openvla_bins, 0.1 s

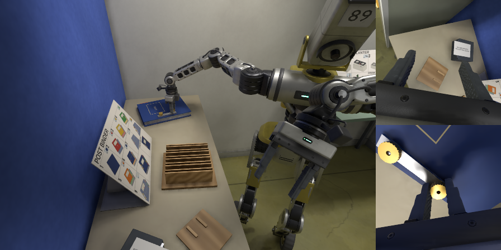R -95 -94 1286, 2 81 59, 25 -58 78, 22. L 189 123 438, -48 87 9, -86 -49 16, 70. Base. Camera 1540, -2 -81 -59

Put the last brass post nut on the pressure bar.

128 130 129 128 128 128 1 128 128 128 128 128 128 162 128 128 128
